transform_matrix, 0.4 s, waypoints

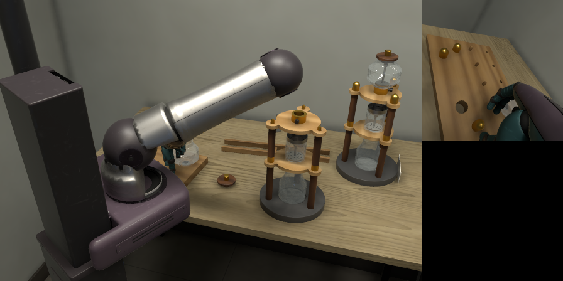R 306 210 85, 0 0 -100, 48 88 0, 38, tips 15 21 124, 24 73 125, 7 74 126, -10 40 66, -21 39 60. Base. Camera -327 -701 848, 56 64 -52, 74 -68 -3
matrix: -0.876 0.482 0.004 0.306 0.482 0.876 -0.003 0.210 -0.005 -0.001 -1.000 0.085; gripper: 0.038; thumb: 0.015 0.021 0.124; index: 0.024 0.073 0.125; middle: 0.007 0.074 0.126; ring: -0.010 0.040 0.066; little: -0.021 0.039 0.060
base: 0.000 0.000 0.000

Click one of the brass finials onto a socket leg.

matrix: -0.876 0.482 0.004 0.305 0.482 0.876 -0.003 0.210 -0.005 -0.001 -1.000 0.045; thumb: 0.015 0.020 0.124; middle: 0.007 0.073 0.125; ring: -0.010 0.041 0.066; little: -0.021 0.039 0.059
